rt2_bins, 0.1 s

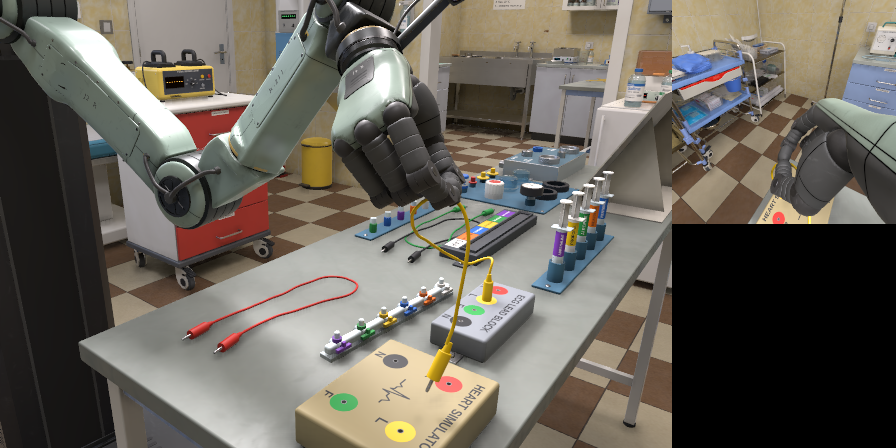R 807 80 230, 55 19 -82, 32 -95 0, 0, tips 23 45 129, 27 61 131, 8 54 76, -13 52 67. Base. Camera 1053 -318 375, -66 68 -33, 72 70 1

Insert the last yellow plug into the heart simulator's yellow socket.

0 125 123 127 127 128 129 255 128 127 128 128 129 129 128 128 128 128 128 128 128 128 128
